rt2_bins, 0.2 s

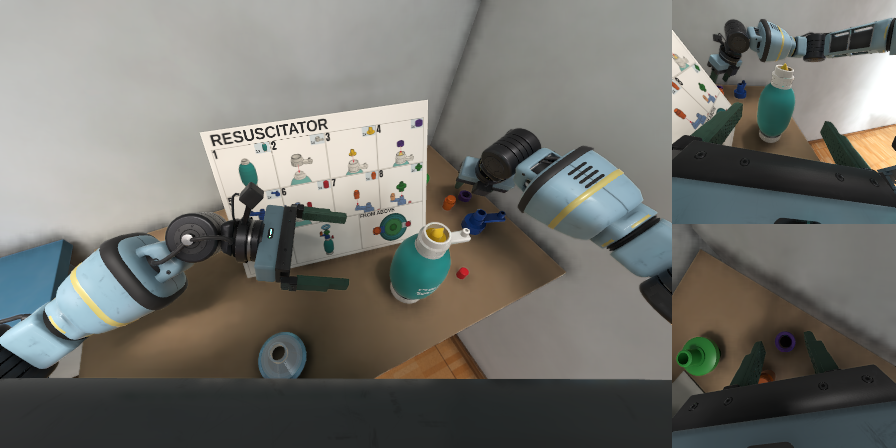R 677 -360 50, 45 -17 -88, -36 -93 0, 55. L 405 -5 190, 0 -98 -17, -100 0 0, 110. Base. Camera 195 0 540, 59 0 -81, 0 -100 0

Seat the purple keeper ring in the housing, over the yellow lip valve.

0 133 127 113 128 128 128 127 128 128 128 128 128 128 0 128 128 128
